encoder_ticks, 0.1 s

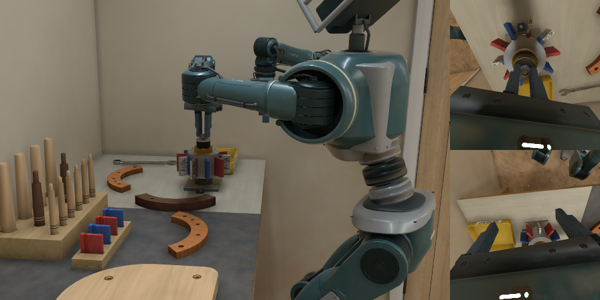R joints 92 51 -75 123 -80 103 -138, 361 -182 967, 1 0 -100, -53 85 0, 110. L joints 92 -3 -86 60 89 -95 154, 511 -63 913, 0 0 -100, 100 2 0, 18. Torso joints 314. Base. Camera -346 1281 1271, 49 -84 -25, -86 -50 1
3097,2624,1198,3449,1143,3222,478,110,3089,2016,1073,2734,3063,971,3805,18,314,0,0,2048

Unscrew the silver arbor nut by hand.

3098,2623,1198,3449,1143,3222,478,110,3087,2016,1077,2734,3059,969,3902,29,314,0,0,2048
